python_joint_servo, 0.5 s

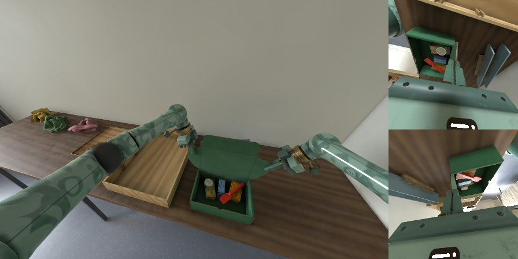R joints 63 47 -64 70 130 -85 -49, 545 -260 185, 5 60 -80, -100 9 1, 2. L joints 71 15 -61 59 108 -105 -26, 579 82 205, -4 -32 -95, 99 -10 -1, 2. Torso joints 380. Base. Head 8 37. Camera 138 13 671, 79 12 -60, 15 -99 0
right.servo_j([1.105, 0.823, -1.113, 1.225, 2.265, -1.481, -0.850])
right.gripper.move(0.002)
left.servo_j([1.247, 0.264, -1.067, 1.026, 1.889, -1.824, -0.459])
left.gripper.move(0.002)
torso.move(0.380)
base.move(0.000, 0.000, 0.000)
head.move(0.148, 0.639)

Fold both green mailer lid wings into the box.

right.servo_j([1.005, 1.001, -1.126, 1.592, 1.978, -1.102, -0.494])
right.gripper.move(0.000)
left.servo_j([1.203, 0.366, -1.106, 1.276, 1.775, -1.709, -0.043])
left.gripper.move(0.000)
